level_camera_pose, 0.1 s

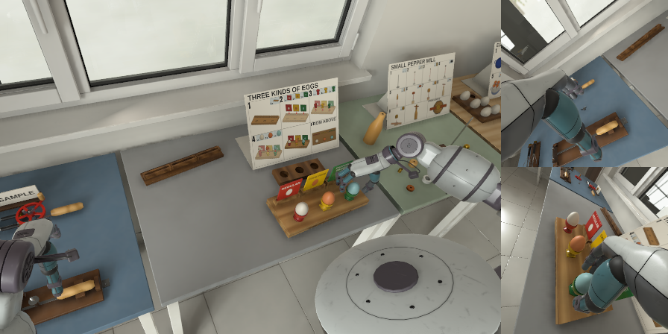R 478 933 756, 0 100 0, -100 0 5, 64, tips 21 15 153, 30 100 155, 6 100 154. L -371 761 347, 0 100 0, 41 0 -91, 119, tips 21 14 152, 30 -130 154, 6 -130 154. Base. Camera 1022, 8 75 66, 99 -10 0
R620733439500600500400500505064t500500500i500500500m500500500 L407690337500600500541500409119t500500500i500500500m500500500 B500500500

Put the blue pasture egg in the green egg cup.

R620732439
